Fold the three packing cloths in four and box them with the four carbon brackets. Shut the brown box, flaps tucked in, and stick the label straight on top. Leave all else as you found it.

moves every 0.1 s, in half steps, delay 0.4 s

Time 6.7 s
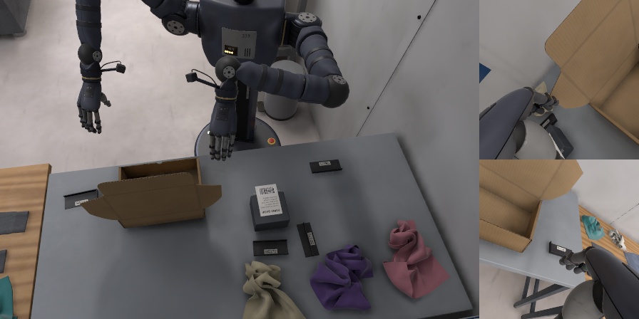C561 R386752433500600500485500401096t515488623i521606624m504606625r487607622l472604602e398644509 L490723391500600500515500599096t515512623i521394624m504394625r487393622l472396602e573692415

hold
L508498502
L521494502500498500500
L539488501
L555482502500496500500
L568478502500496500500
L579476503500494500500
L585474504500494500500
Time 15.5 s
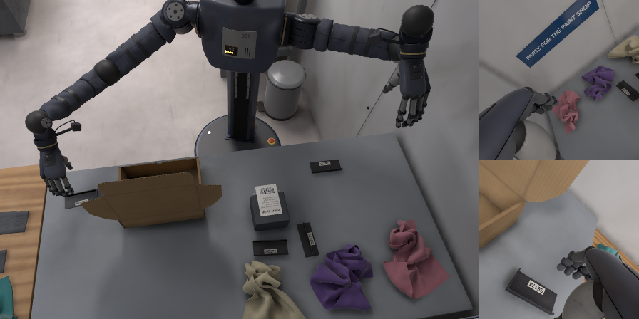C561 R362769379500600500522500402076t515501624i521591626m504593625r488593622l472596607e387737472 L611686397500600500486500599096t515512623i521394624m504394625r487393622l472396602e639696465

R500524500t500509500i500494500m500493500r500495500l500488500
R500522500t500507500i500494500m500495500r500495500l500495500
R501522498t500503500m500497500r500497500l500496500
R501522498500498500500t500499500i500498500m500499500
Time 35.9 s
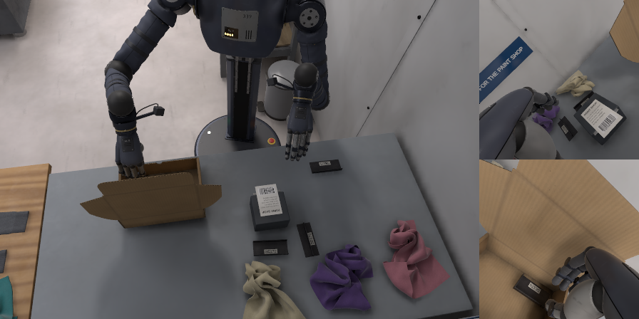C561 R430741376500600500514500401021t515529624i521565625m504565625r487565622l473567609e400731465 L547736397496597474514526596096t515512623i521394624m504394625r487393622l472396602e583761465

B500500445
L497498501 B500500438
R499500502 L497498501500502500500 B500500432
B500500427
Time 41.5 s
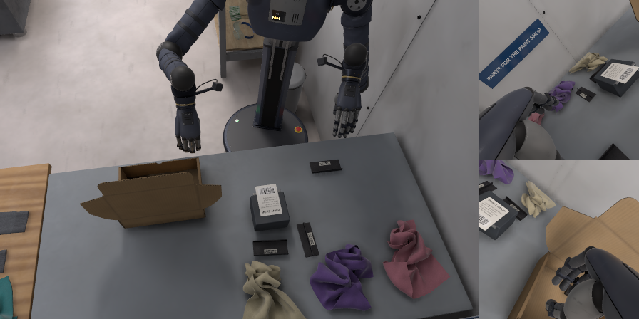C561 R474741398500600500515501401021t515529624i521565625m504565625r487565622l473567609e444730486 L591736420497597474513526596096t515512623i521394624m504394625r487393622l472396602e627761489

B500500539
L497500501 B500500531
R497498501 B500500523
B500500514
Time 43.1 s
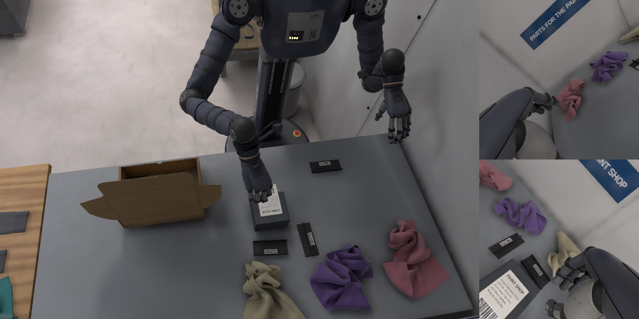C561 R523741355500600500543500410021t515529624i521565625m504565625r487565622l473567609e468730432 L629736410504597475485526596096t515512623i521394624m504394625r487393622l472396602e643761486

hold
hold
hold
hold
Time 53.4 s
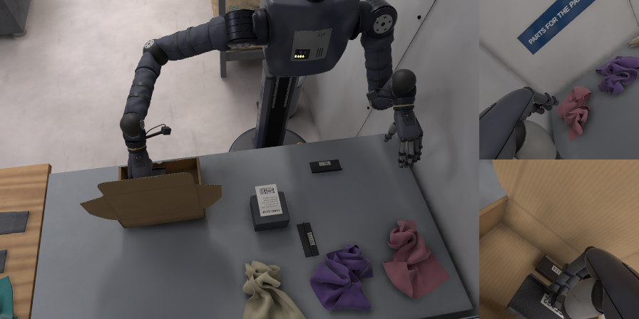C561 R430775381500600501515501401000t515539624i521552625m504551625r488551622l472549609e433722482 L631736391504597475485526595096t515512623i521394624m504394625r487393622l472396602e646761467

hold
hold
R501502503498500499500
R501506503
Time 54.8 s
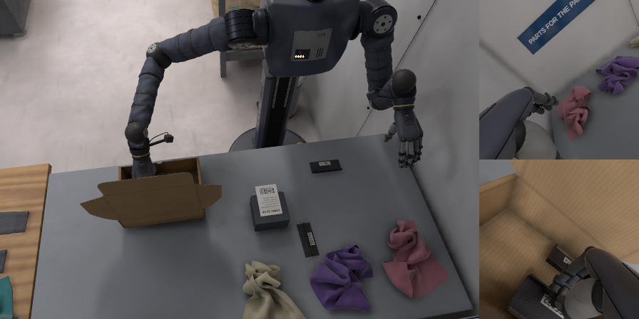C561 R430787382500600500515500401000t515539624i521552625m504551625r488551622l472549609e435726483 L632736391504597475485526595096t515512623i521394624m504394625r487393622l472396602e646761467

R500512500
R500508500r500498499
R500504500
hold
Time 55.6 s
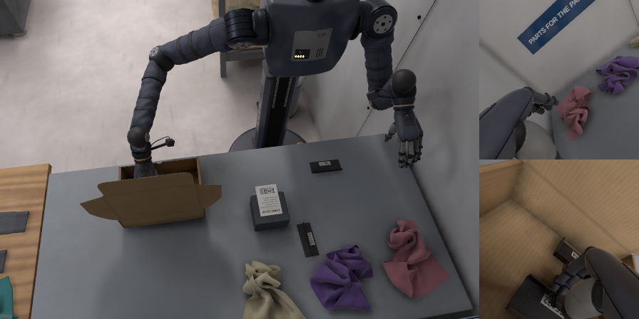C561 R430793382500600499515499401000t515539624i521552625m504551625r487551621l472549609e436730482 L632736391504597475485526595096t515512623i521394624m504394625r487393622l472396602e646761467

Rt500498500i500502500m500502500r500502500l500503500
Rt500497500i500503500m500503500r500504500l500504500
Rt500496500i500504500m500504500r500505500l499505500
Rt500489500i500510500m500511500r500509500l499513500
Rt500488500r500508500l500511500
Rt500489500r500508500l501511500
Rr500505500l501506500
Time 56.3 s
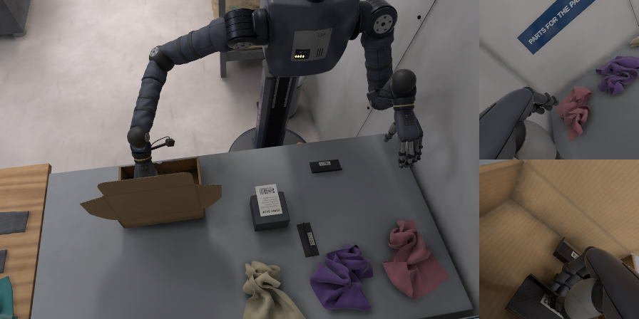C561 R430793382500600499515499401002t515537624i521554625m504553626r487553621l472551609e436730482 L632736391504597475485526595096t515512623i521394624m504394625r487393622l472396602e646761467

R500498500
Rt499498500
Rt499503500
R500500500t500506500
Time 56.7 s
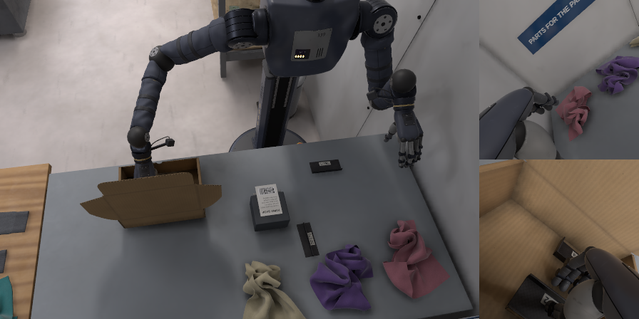C561 R430793382500600499515499401021t515527624i521563625m504563626r487561621l471562609e436730482 L632736391504597475485526595096t515512623i521394624m504394625r487393622l472396602e646761467

hold
hold
hold
hold
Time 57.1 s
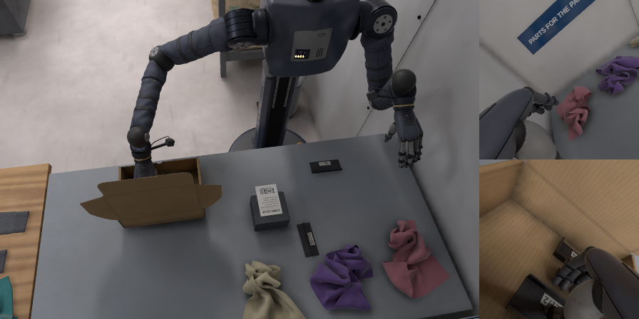C561 R430793382500600499515499401025t515524624i521564625m504564626r487565621l472567609e436729482 L632736391504597475485526595096t515512623i521394624m504394625r487393622l472396602e646761467

R502486501
R502470501
R503452499
R503438499
R504424497
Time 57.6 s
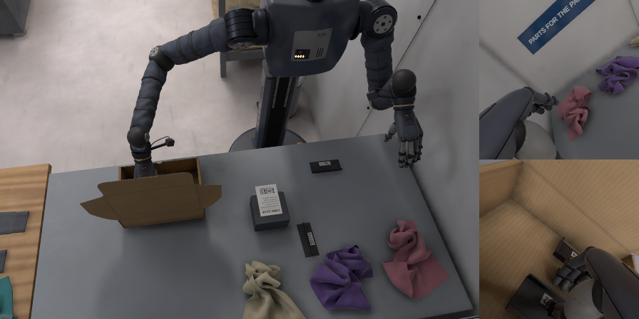C561 R430793382500600499515499401021t515528624i521564625m504564626r487565621l472567609e436729482 L632736391504597475485526595096t515512623i521394624m504394625r487393622l472396602e646761467

R508414497
R521414499502500501500
R538422501
R559438502502496501500
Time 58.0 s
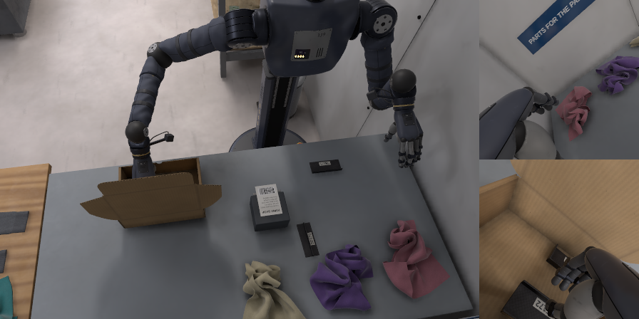C561 R430784382500600499515499401021t515529624i521564625m504564626r487565621l472567609e435726484 L632736391504597475485526595096t515512623i521394624m504394625r487393622l472396602e646761467

R576456504501490498500
R584476505501484498500e494488495
R589490505500482500500
R591496505500484500500
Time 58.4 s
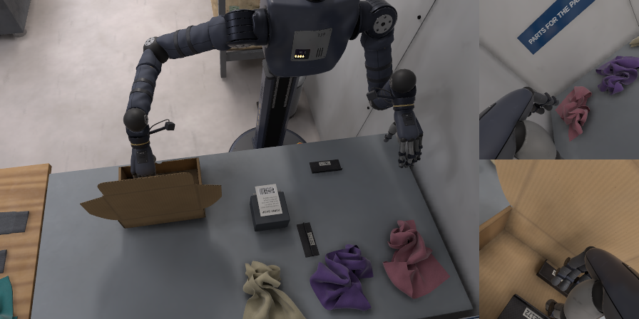C561 R433768382500600500515500401021t515529624i521564625m504564626r487565621l472567609e433722485 L631736391504597475485526595096t515512623i521394624m504394625r487393622l472396602e646761467

R591496505501486498500
R591496505501486498500
R591496505500486500500
R591496505500486500500
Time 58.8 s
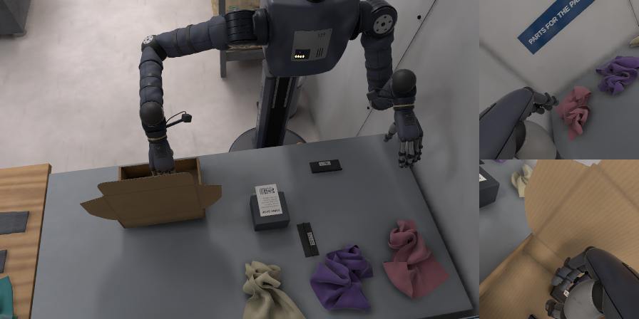C561 R449760383500600500523500403021t515529624i521564625m504564626r487565621l472567609e431719484 L632736391504597475485526595096t515512623i521394624m504394625r487393622l472396602e646761467

R589496505500486500500e488470456
R591496505499486497500e488462447
R591498505499486497500
R582498505500488500500
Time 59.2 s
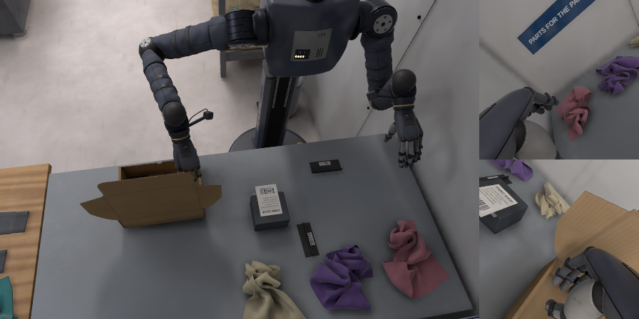C561 R471760384500600500534500406021t515529624i521564625m504564626r487565621l472567609e430717479 L632736391504597474485526595096t515512623i521394624m504394625r487393622l472396602e646761467

R570498503500490500500e506498447
R568498498499488497500e526562461
R577500493499484497500e543594454
R571500490498482499500
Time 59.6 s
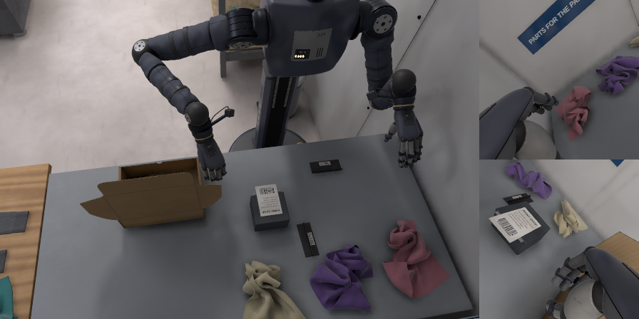C561 R488759385500600500543500410021t515529624i521564625m504564626r487565621l472567609e427709467 L632736391504597474485526595096t515512623i521394624m504394625r487393622l472396602e646761467

R544498492
hold
R499500502500500500500
hold
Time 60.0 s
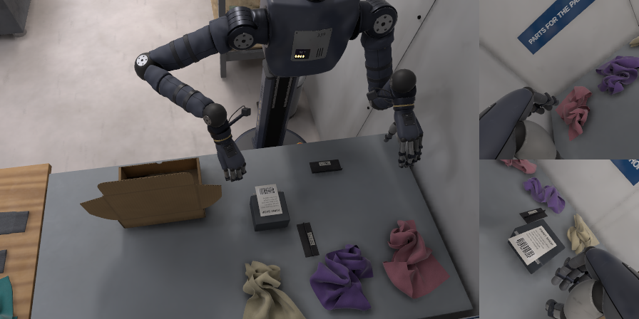C561 R506759385500600500552500415021t515529624i521564625m504564626r487565621l472567609e432718457 L631736391504597474485526595096t515512623i521394624m504394625r487393622l472396602e646761467

R508500497500496500500
R536502486497484501500
R561502476496472503500
R567504468494468504500
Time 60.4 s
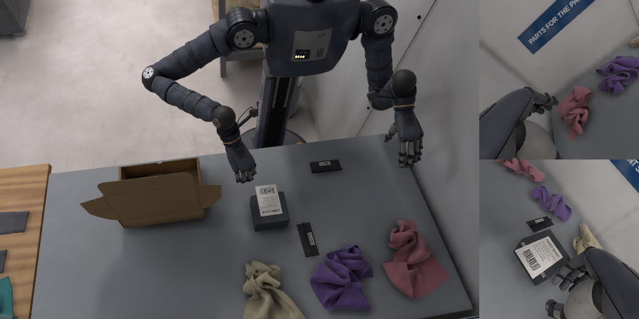C561 R511759383500600499556500417021t515529624i521564625m504564626r487565621l472567609e435723453 L632736391504597475485526595096t515512623i521394624m504394625r487393622l472396602e646761467

R564504465495468502500
R558504464495470502500
R554504462495470502500
R552506463495470502500
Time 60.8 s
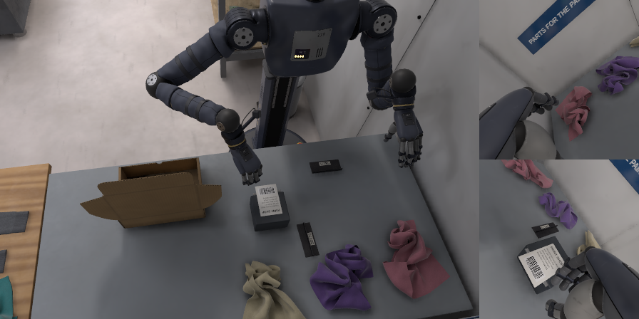C561 R518759381499600498565499424021t515529624i521564625m504564626r487565621l472567609e440728447 L631736391504597474485526595096t515512623i521394624m504394625r487393622l472396602e646761467

R552506463495470502500
R552504463494470504500
R551504465494468504500
R547504467495468502500
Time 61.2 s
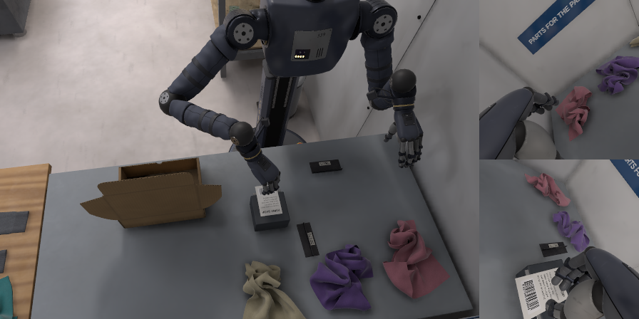C561 R530760373498600494580498441021t515529624i521564625m504564626r487565621l472567609e451735435 L632736391504597474485526595096t515512623i521394624m504394625r487393622l472396602e646761467

R543504467495470502500
R539506470493470501500
R536506473493470501500
R532506476495470502500
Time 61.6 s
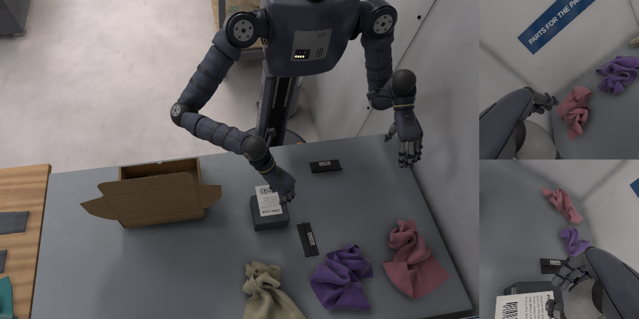C561 R541761365497599490592499461021t515529624i521564625m504564626r487565621l472567609e461736425 L632736391504597474485526595096t515512623i521394624m504394625r487393622l472396602e646761467

R534510472496470503500
R544518459497474501500
R553528450498478499500
R553542446498478499500
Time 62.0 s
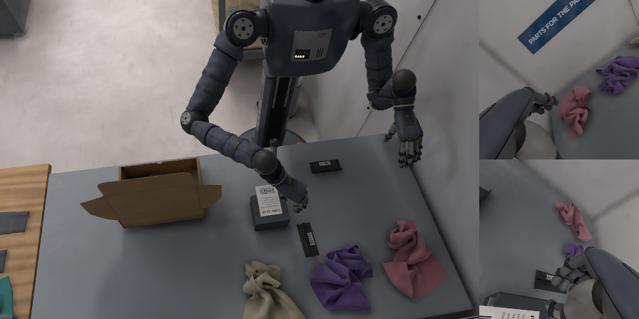C561 R550763358498599485598499483021t515529624i521564625m504564626r487565621l472567609e470736417 L632736391504597474485526595096t515512623i521394624m504394625r487393622l472396602e646761467

R545552449500478500500
R534564459500480500500
R521570470498484499500
R510572485
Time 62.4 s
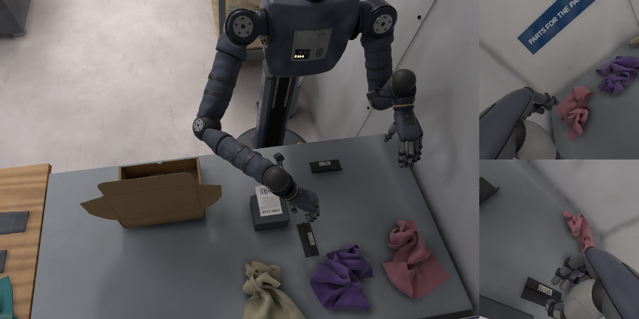C561 R559767350501599483600500502021t515529624i521564625m504564626r487565621l472567609e482734410 L632736391504597474485526595096t515512623i521394624m504394625r487393622l472396602e646761467

R503562495
R500548500
R500530500
R500514500
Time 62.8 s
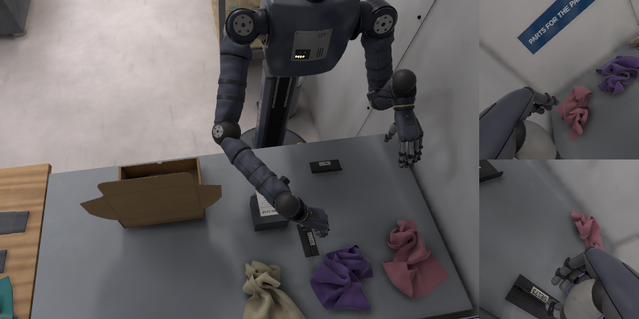C561 R567780341503599484599500517021t515529624i521564625m504564626r487565621l472567609e497733405 L632736391504597475485526595096t515512623i521394624m504394625r487393622l472396602e646761467

hold
hold
hold
R497502501
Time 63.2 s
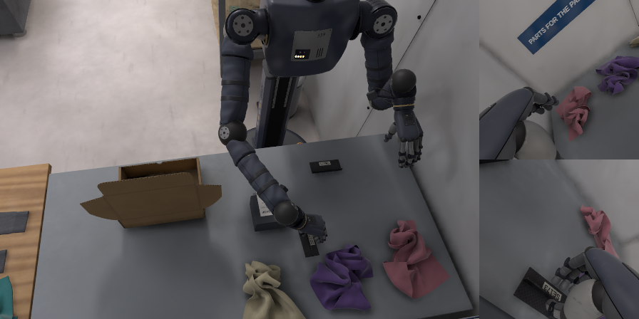C561 R568790340503599483598500518021t515529624i521564625m504564626r487565621l472567609e501735406 L632736391504597475485526595096t515512623i521394624m504394625r487393622l472396602e646761467

R499506502
R500508500
R500506500500498500500
R500506500
R499506502
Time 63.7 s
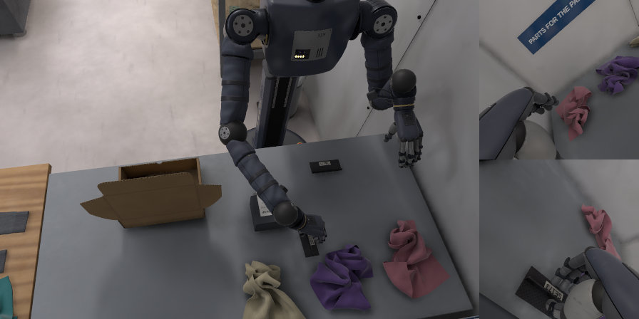C561 R567791340503599483598500518021t515529624i521564625m504564626r487565621l472567609e501735406 L632736391504597475485526595096t515512623i521394624m504394625r487393622l472396602e646761467

R501506503
R499506502499500502500
R500506500
R500506500
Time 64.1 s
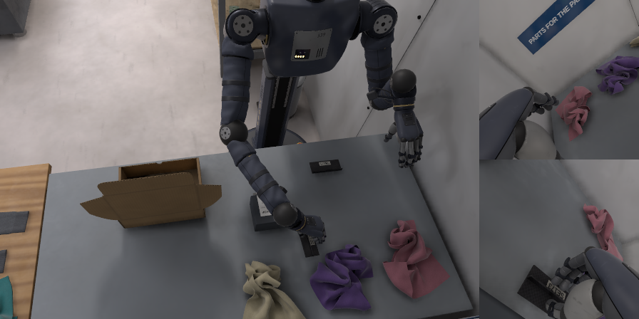C561 R567793340503598483598500518021t515529624i521564625m504564626r487565621l472567609e502736406 L632736391504597475485526595096t515512623i521394624m504394625r487393622l472396602e646761467

R502504501
hold
Ri500501500
Ri500502500
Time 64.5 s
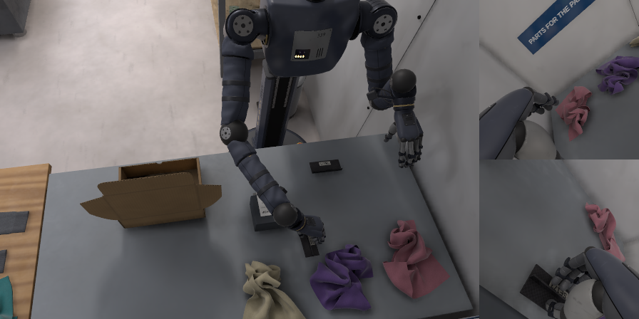C561 R567794340503598483598501518021t515529624i521564625m504564626r487565621l472567609e502736407 L632736391504597475485526595096t515512623i521394624m504394625r487393622l472396602e646761467

Rt500502500i500499500m500497499r500498500l500497500
Rt500505500i500497500m500494499r500495500l500494500
Rm500495500
Rt500504500i500496500m500496500r500495500l501494500
Rt500504500i500496500m500496500r500495500l501494500
Rt500504500i500496500m500495500r500495500l500494500
Rt500504500i500496500m500495500r500495500l500494500
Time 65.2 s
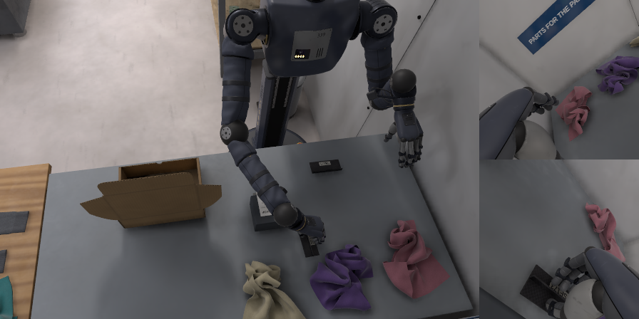C561 R568794340503598483598500518017t515530624i521563625m504562625r487563621l472564609e502736407 L632736391504597474485526595096t515512623i521394624m504394625r487393622l472396602e646761467

Rt499500500i500496500m500495500r500495500
Ri500495500m500496500r500496500
Rt500499500i500495500
Rt500501500m500499500r500498500l500499500
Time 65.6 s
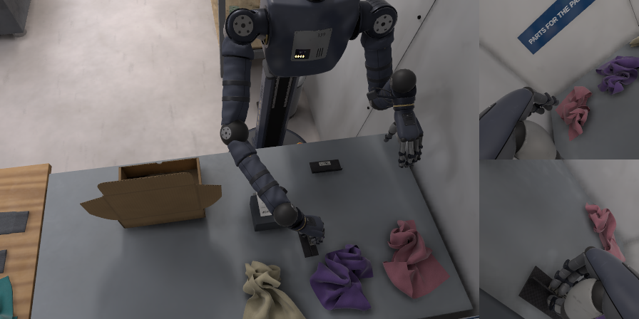C561 R568794340503598483598500518007t515535624i521558625m504556625r487557622l473557609e502736407 L632736391504597474485526595096t515512623i521394624m504394625r487393622l472396602e646761467

Rt501509498i500499499m500499499r500496500l500497500
Rt501517495i500497498m500497498
Rt502522492i499494497m500495497
Rt502519493i499493497m500494497r501496498
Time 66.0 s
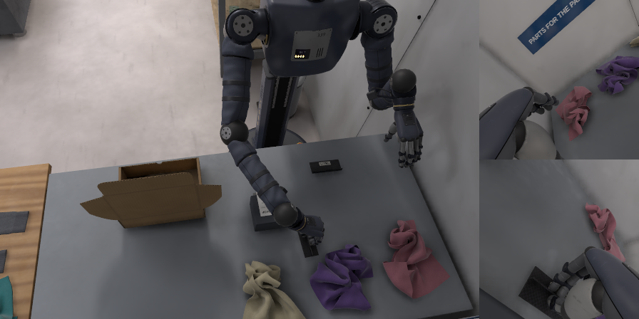C561 R568794340503598483598500518003t515535625i521553625m504551626r487552622l472553609e502736407 L632736391504597474485526595096t515512623i521394624m504394625r487393622l472396602e646761467

R500500500i499491496m501492496l500499500
R499490502t501516494i500491497
R498476504501502498500t501512496i500494498m501494498r501500500
R497456505501506498500r500502501
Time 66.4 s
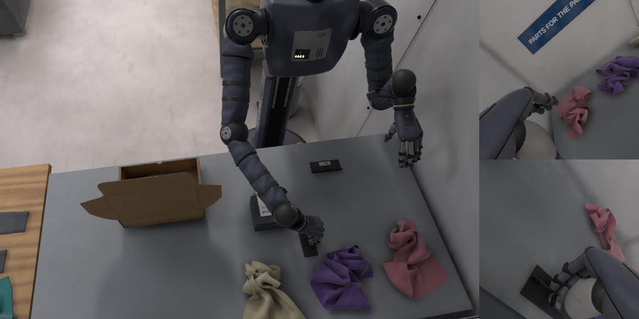C561 R567794340503598483598500519000t515539624i521553625m504552625r487549622l472550609e502736407 L632736391504597474485526595096t515512623i521394624m504394625r487393622l472396602e646761467

R496438507500508500500r500501500
R497422510500508500500t500513495m500495497
R495412511500510500500
R488412516500510500500
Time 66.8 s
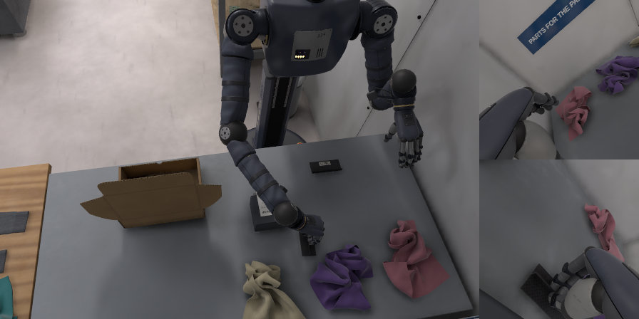C561 R567793341503598483598500518000t516539624i521553625m504551625r488546620l472549610e501736407 L632736391504597475485526596096t515512623i521394624m504394625r487393622l472396602e646761467

R479418525500510500500i499493497e451482500
R471436532500514500500t500515494i499492496m501494497
R467456535502520501500t500517493i499491496
R468476533503526499500t500518493i500490496m501493496
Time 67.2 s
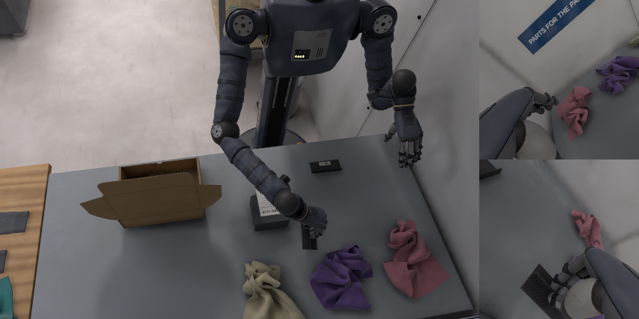C561 R566777343502598483599500512000t516539624i521553625m504551625r488547620l472549609e494734407 L632736391504597475485526595096t515512623i521394624m504394625r487393622l472396602e646761467

R472488531501530498500
R470494530500532500500t500517493
R464496533500532500500
R459498538500532500500
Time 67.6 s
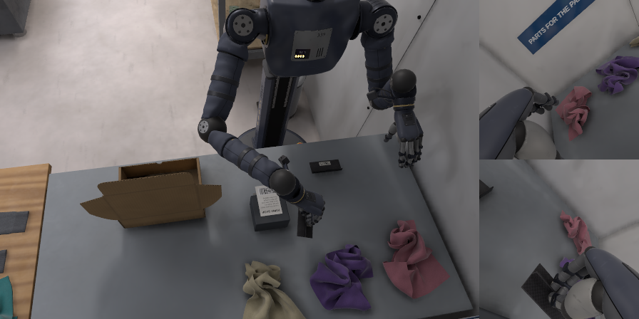C561 R561763349500598482600500501000t516539624i521553625m505551625r488547620l472549609e483732408 L632736391504597475485526596096t515512623i521394624m504394625r487393622l472396602e646761467

R455500542502532501500
R452498543502532501500
R452498543500532500500
R454500544500532500500
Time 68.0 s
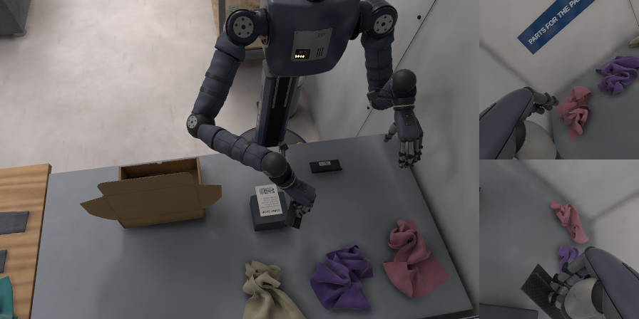C561 R555761355497598483598500481000t516539624i522553625m505551625r488547620l472549609e473735415 L632736391504597475485526596096t515512623i521394624m504394625r487393622l472396602e646761467

R454500544502530501500
R454498544502530501500
R453498542499532502500
R453498542499532502500
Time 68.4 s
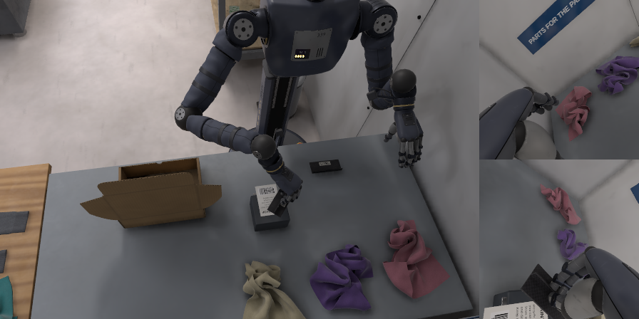C561 R544760365493598484589499455000t516539624i522553625m505551625r488547620l472549609e463737424 L632736391504597475485526596096t515512623i521394624m504394625r487393622l472396602e646761467

R451500541502532501500
R450500534502532501500
R447500527502532501500
R436500522500528500500
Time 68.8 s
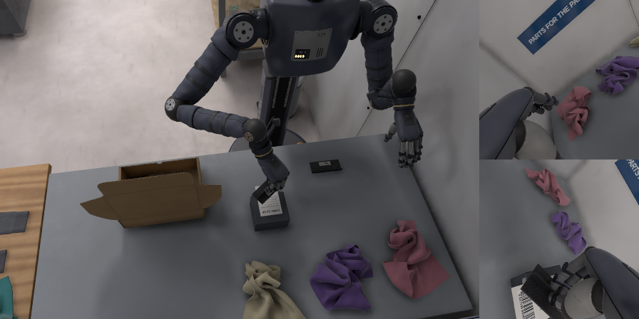C561 R534760374489598486577499436000t516539624i522553625m505551625r488547620l472549609e454736433 L632736391504597475485526596096t515512623i521394624m504394625r487393622l472396602e646761467

R423502516500524500500t500512495i498493497
R413502504499520502500t500511496i498494498m499493497r500501501
R409502495501518503500
R408504488502518501500m500494497
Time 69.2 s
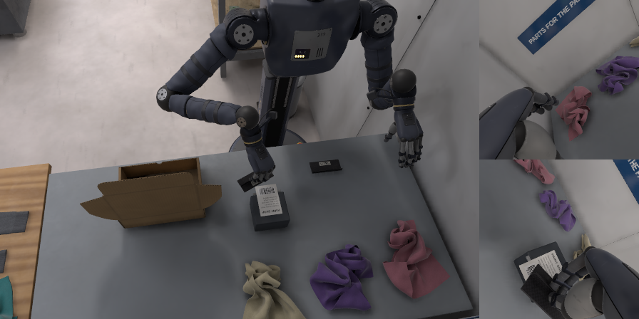C561 R523760382486599490559500420000t516539624i522553625m505551625r488547620l472549609e446734442 L632736391504597475485526596096t515512623i521394624m504394625r487393622l472396602e646761467

R410504485500518500500
R424502487500514500500
R440500491500510500500
R451500492499510502500
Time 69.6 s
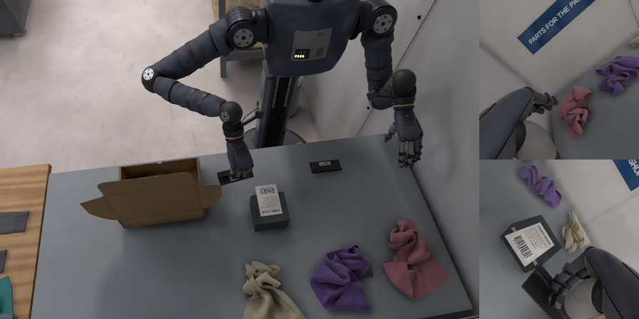C561 R505760383485598492546500411000t516539624i520553625m504550625r488548621l472549609e434720453 L631736391504597474485526595096t515512623i521394624m504394625r487393622l472396602e646761467

R453502491499508502500
R439504488500510500500
R422502486500516500500t499513495i500492497r500499499
R410504483500522500500t499512496i500493497m500495497
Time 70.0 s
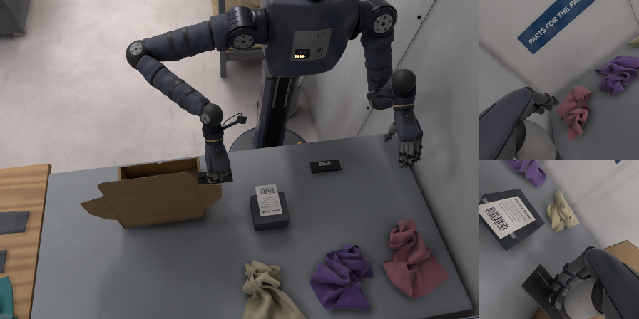C561 R489761381484599494536500407000t516539624i520553625m504550625r488548621l472549609e426699458 L631736391504597474485526595096t515512623i521394624m504394625r487393622l472396602e646761467

R411514481500522500500
R424534474500516500500
R443552466
R469562463t499513495
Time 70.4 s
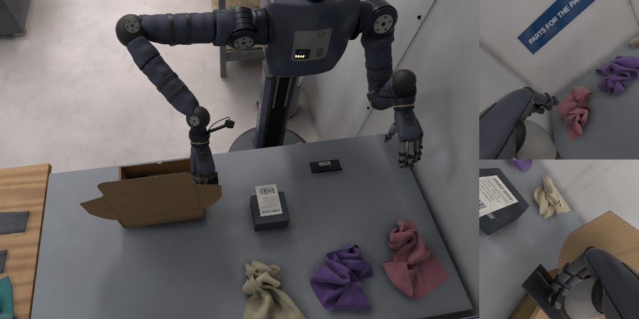C561 R476762378483598495528500404000t516539624i520553625m504550625r488548621l472549609e428673453 L632736391504597475485526595096t515512623i521394624m504394625r487393622l472396602e646761467

R489560468t499515495i500492497m501494497
R497550479499500502500t500517494i500491497
R501534485t500518493i499490496m501493496
R503518490t499515494i499491496m501493496
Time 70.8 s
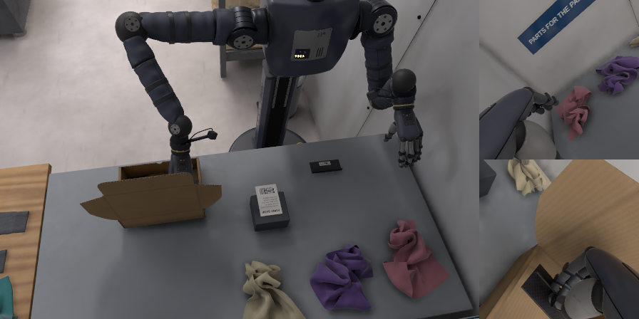C561 R461767374483599497517500401000t515539624i521553625m503550625r488547620l472549609e427675454 L632736391504597474485526595096t515512623i521394624m504394625r487393622l472396602e646761467

Rt499511496i499493497m501494497r500501501
hold
hold
R502502501500498500500r500499500
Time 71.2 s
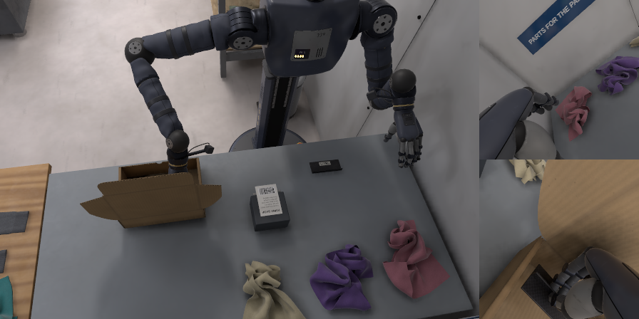C561 R458779368483599497517500401000t515539624i521553625m504551625r488547620l472549609e427702459 L631736391504597474485526595096t515512623i521394624m504394625r487393622l472396602e646761467

R503506499500496500500
R504512497500494500500
R504516497500492500500
R504520497500492500500
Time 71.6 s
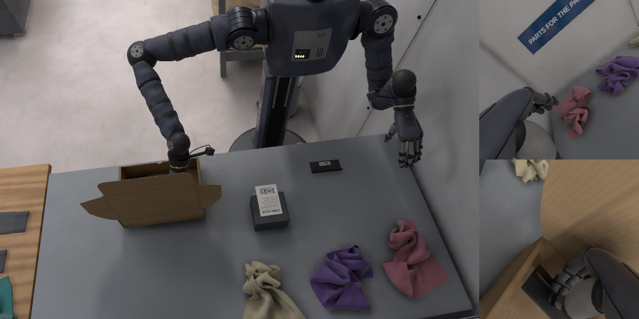C561 R458780367483598497517500401000t515539624i521553625m505551625r488548621l472549609e427704459 L632736391504597475485526596096t515512623i521394624m504394625r487393622l472396602e646761467

R502522496500490500500
R504522497501488498500
R502522496498488499500
R504524497
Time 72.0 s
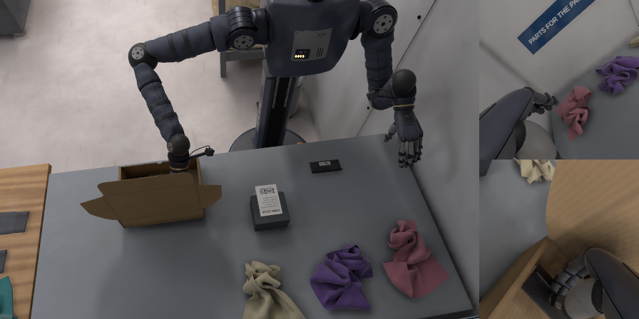C561 R459782366483598496521500402000t515539624i521553625m505551625r488547621l472549609e428706459 L632736391504597475485526596096t515512623i521394624m504394625r487393622l472396602e646761467

R503524499500498500500
R502520501
R500518500
R500514500
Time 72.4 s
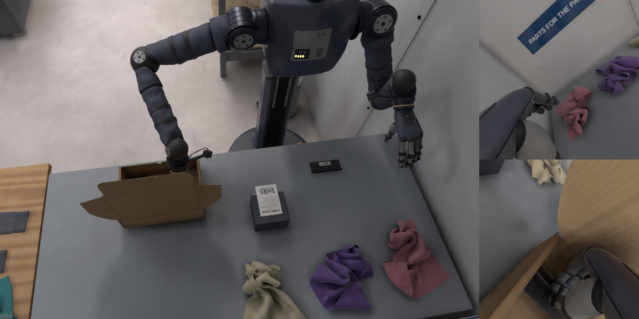C561 R459786366484599495528500404000t515539624i521553625m505551625r488547621l472549609e429710459 L632736391504597475485526595096t515512623i521394624m504394625r487393622l472396602e646761467

R500508500
R500504500
hold
hold
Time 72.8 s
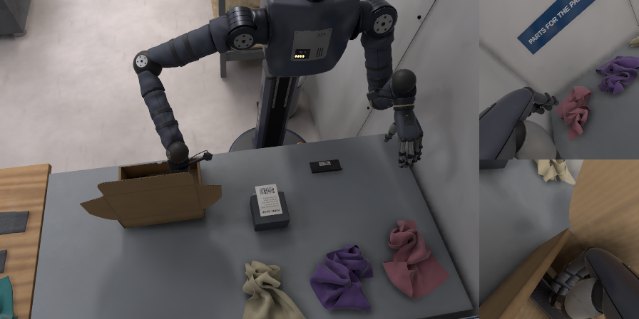C561 R460792366484599495530500405000t515539624i521553625m505551625r488547621l472549609e430714459 L632736391504597475485526595096t515512623i521394624m504394625r487393622l472396602e646761467

hold
Rt499506498i500497499m500497498
R501498503t499500500i500499500m500499500
Rt500499500i500502500m500502500r500502500l500502500
